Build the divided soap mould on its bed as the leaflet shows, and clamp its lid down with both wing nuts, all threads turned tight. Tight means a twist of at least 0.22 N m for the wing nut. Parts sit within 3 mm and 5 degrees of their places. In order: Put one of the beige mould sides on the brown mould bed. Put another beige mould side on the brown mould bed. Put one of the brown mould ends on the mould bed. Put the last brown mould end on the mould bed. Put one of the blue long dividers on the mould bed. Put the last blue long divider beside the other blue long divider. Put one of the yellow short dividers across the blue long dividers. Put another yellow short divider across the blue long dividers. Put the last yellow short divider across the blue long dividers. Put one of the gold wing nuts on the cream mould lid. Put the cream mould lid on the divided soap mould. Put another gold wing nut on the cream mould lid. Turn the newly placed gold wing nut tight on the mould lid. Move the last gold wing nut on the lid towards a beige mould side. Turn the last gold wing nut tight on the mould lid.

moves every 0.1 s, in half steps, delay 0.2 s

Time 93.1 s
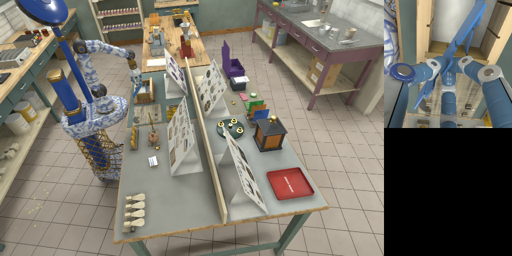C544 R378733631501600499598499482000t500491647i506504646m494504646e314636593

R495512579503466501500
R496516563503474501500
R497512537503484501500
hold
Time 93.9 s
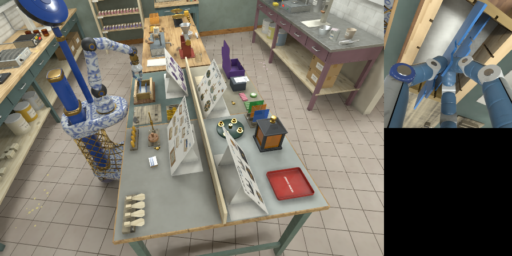C544 R377736653500600501599500514000t500491647i506504646m494504646e324637603

R500506500
R500508500
R501506497
R500504496
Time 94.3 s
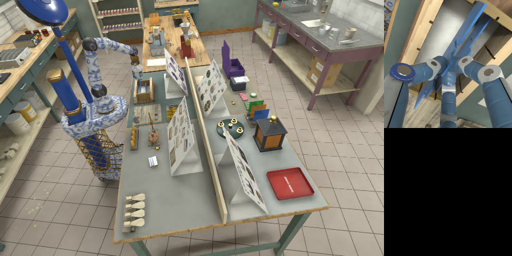C544 R377737653498600501599502513000t500491647i506504646m494504646e325637603

R501504497498500501500
R500504500497500499500
R499506503497500499500
R499504503496500500500
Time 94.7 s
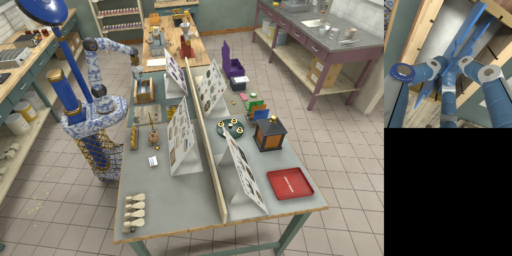C544 R377738652498600500599502513000t500491647i506504646m494504646e325637604

R501502502
hold
hold
R500512500
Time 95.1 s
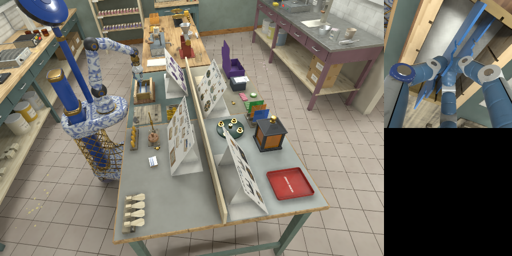C544 R377739653498600498599502513000t500491647i506504646m494504646e326638605

R500522500
R500526500
R500526500
R498526501
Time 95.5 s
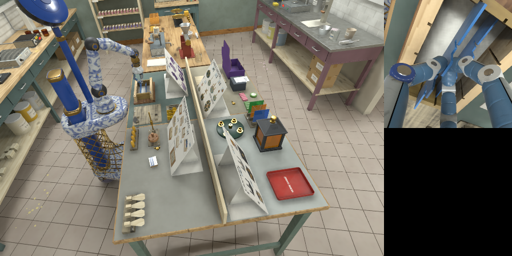C544 R377742653498600498599502513000t500491647i506504646m494504646e328638606

R498528501
R500526500
R500524500
R500520500
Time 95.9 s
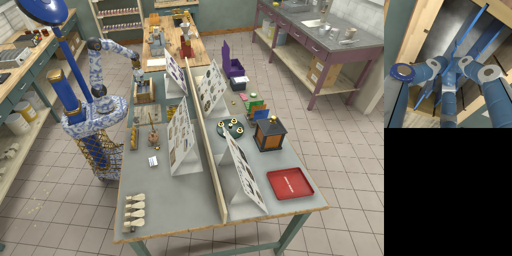C544 R377748653498600498599502513000t500491647i506504646m494504646e330639608

R500514500
R500506500
hold
hold
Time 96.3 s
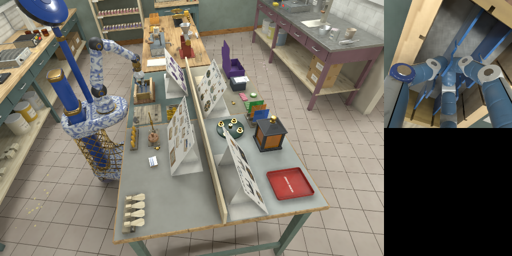C544 R377752653498600498599502513000t500491647i506504646m494504646e332640609

R500502500t500511494i489493492m512492492
Rt500504499i496497498m504497498
R500504500t500499500i501500500m499500500
Rt500499500i501500500m499500500
Rt500498500i502501500m498501500
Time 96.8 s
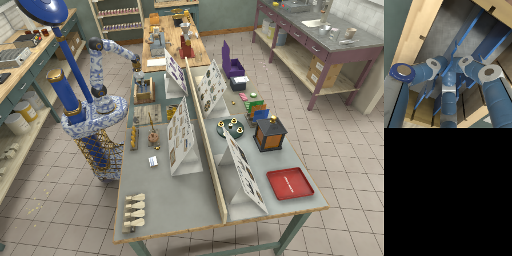C544 R377752653498600498599502513001t500490647i506505646m494505646e332640609

Rt500498499m498501499
Rt500495500i505503500m494503500
Rt500493499i509504500m491504500
Rt500495500i507503500m493503501
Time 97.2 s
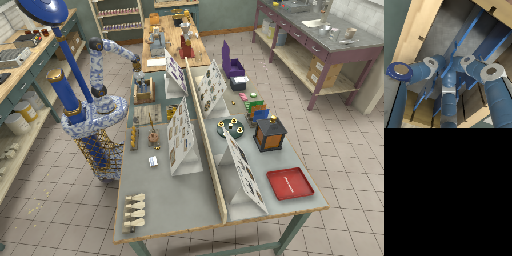C544 R377752653498600498599502513006t500487647i508506646m492506646e333640610

hold
R500494500
R500478500
R506464495
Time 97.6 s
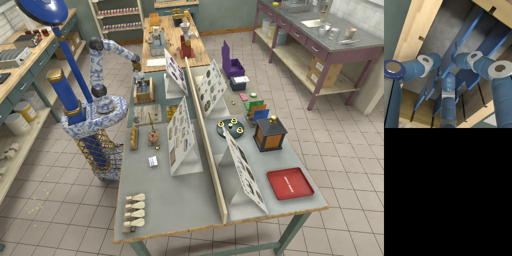C544 R377752653498600498599502513020t500482647i515509646m485509647e333640610

R525456473
R545456450
R562464434
R571476425500500500500
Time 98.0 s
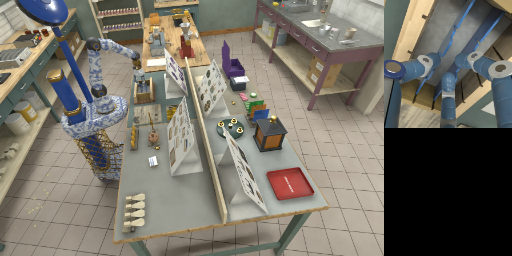C544 R380744649499600498599502513020t500481647i516509646m485509647e330639606

R576482421
R576486416499500498500
R575490419
R573492420
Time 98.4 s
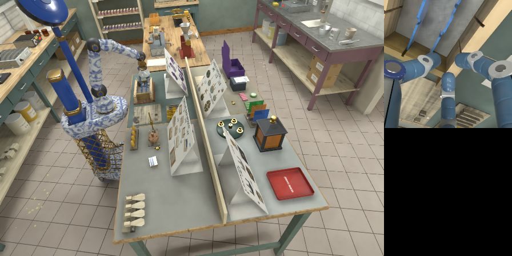C544 R396739633498600499599502513021t500481647i516509646m485509647e332638603

R573494420
R575498419501500497500
R575504419
R575506419
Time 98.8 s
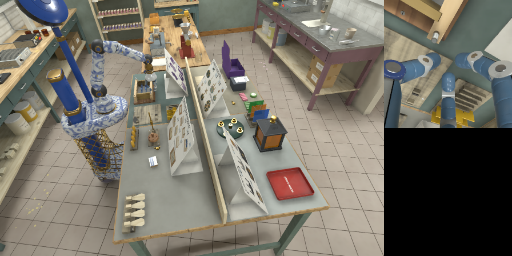C544 R412737616498600499599502513021t500481647i516509646m485509647e339640601

R575510419
R574514422
R574518422
R572520422
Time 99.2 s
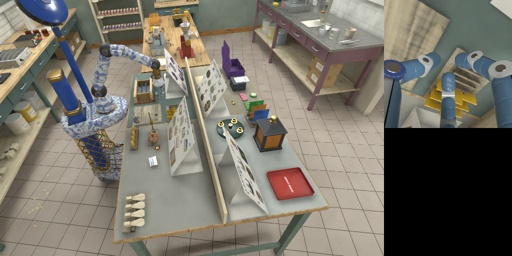C544 R428739598499600500599501513021t500481647i516509646m485509647e352645599

R567522427501500497500
R564522433
R552524445
R537524461
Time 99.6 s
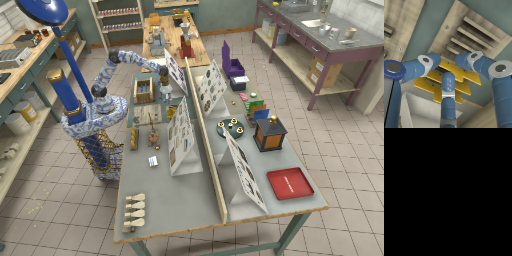C544 R443743582499600501599501513021t500481647i516509646m485509647e366654594

R521516479
hold
hold
hold
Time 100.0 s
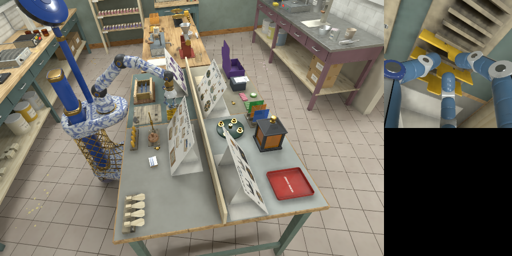C544 R450747574499600501599501513021t500481647i516509646m485509647e374662589

R501514502
R501526502502500499500t500503500i498499500m502498500
R501530502t500506500i496498500m504497500
R500526500
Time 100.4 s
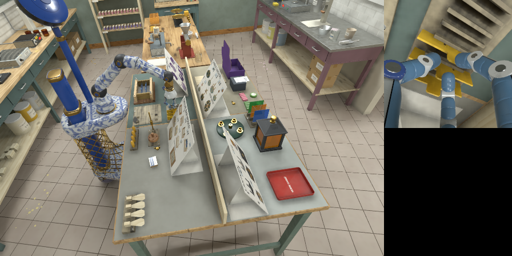C544 R450749575500600500599500513020t500481647i516509646m485509647e374662589

R500516500t500506500i496497500m505497500
Rt500506500i496497500m505497500
Rt500505500i496497500m505497500
Rt500506500i496498500m505497500
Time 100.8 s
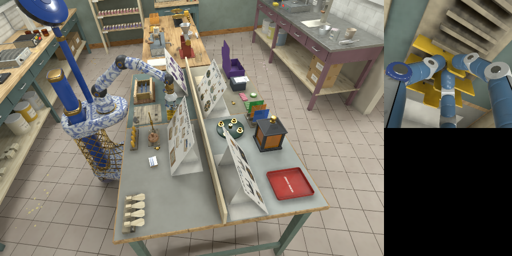C544 R450754575500600501599500513009t500488647i512507647m489506647e376663589

Rt500505500i495497500m505497500
Rt500502499i497499499m503498498
Rt500504497i493496496m507496495
Rt500506495i490494493m511494492
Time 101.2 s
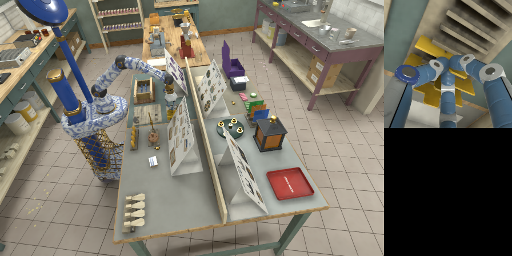C544 R450753575500600501599500513000t500494647i509505648m493504648e376663589

Rt500507495i489494492
Ri490495493
Ri490496494
R500496500t500506497
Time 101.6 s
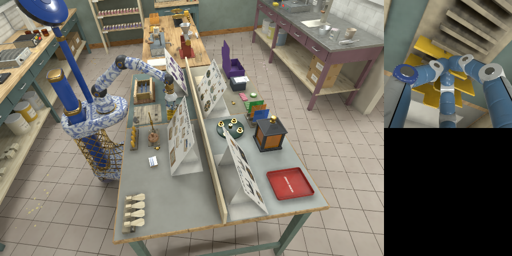C544 R450754575500600501599500513000t500495645i508503646m494503646e376663589

R500484500
R495470504
R473460523
R450456543
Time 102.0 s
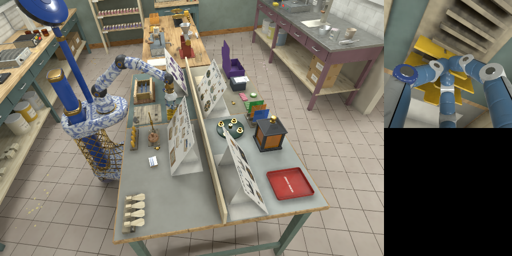C544 R450751575500600501599500513000t500495645i508504646m494503646e375663589

R434454557
R426456563
R423458567
R422458569
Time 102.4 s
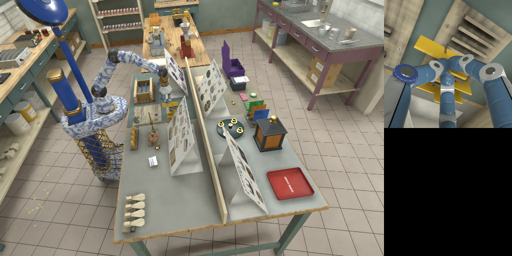C544 R439742584501600501599499513000t500495645i508504646m494503646e365654593

R422460569
R422464569m511496494
R420466570
R420468570
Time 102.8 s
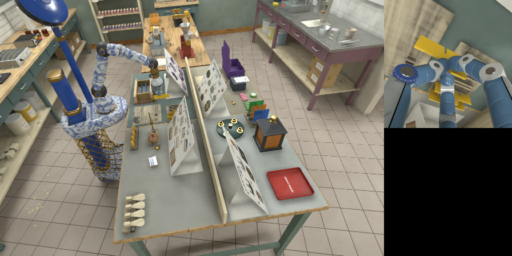C544 R422734599501600501599499513000t500495645i508504646m494503646e348643597

R418472571
R418480571501498502500
R418490571
R417502574
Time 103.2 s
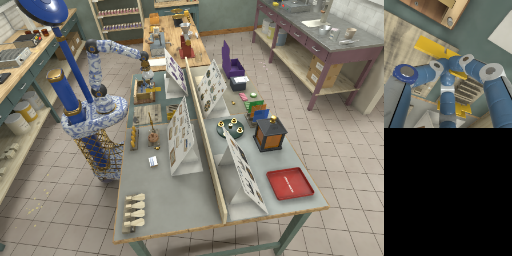C544 R405728614501600501599499513000t500495645i508504646m494503646e332638598

R422518569
R430530563
R445536548
R459534535
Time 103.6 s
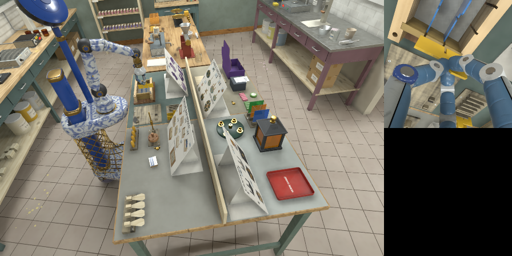C544 R388730629501600501599499514000t500495645i508504646m494503646e320636596

R478522519
hold
hold
R500498500
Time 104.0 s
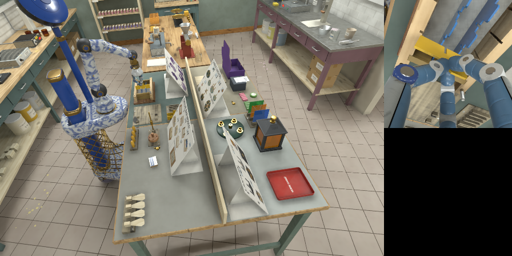C544 R381736635500600501599499514000t500495645i508504646m494503646e319636597

hold
hold
R495504503497500493500
R491508504494500487500
R490508502498500490500
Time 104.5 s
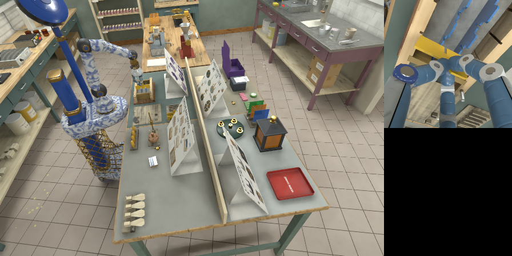C544 R381736635501600501599499514000t500495645i508504646m494503646e319636597

R496508500
hold
R497504499
R498504501499500503500
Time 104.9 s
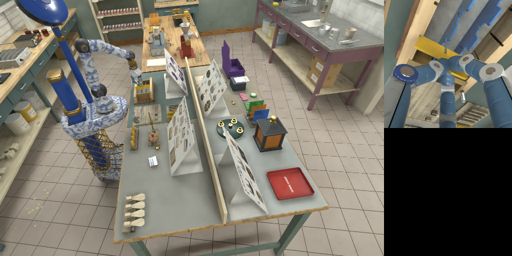C544 R379738635507600499599493514000t500495645i508504646m494503646e316636596

R503504501498500505500
R504504500498500505500
R504504500500500504500t500505498i489496494m512496494
hold
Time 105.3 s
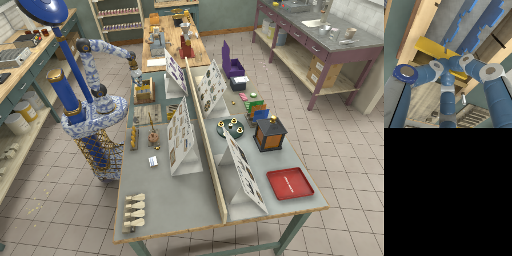C544 R379738636504600498599496514000t500495645i508504646m494503646e318636597

hold
hold
R500514500
R500528500
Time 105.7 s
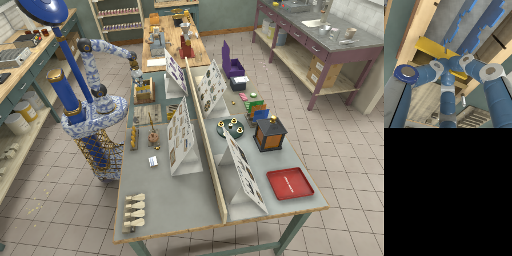C544 R380739636503600498599497514000t500495646i508504646m494503647e319636598

R500534500
R500532500501500502500
R500522500
R500512500500500500500
